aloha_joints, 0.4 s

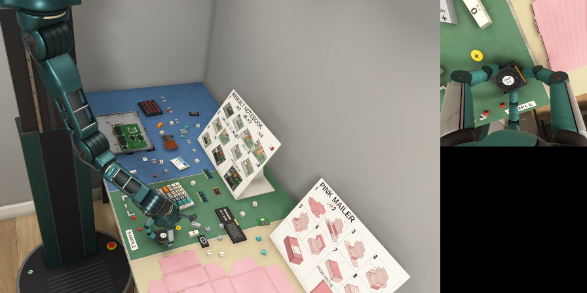R joints -29 19 61 41 -81 85, 395 254 20, 1 0 -100, 45 -89 0, 54, tips 0 -39 153, 24 14 150, -34 19 152. Torso joints 828. Base. Camera 1201 -146 1139, -65 46 -61, 48 87 14
[-0.503, 0.327, 1.070, 0.707, -1.409, 1.484, 0.36, 0.000, -0.039, 0.153, 0.024, 0.014, 0.150, -0.034, 0.019, 0.152, 0.828, 0.000, 0.000, 0.000]

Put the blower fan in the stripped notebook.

[-0.482, 0.267, 1.264, 0.695, -1.453, 1.638, 0.26, 0.000, -0.032, 0.150, 0.024, 0.014, 0.150, -0.024, 0.013, 0.149, 0.829, 0.000, 0.000, -0.001]
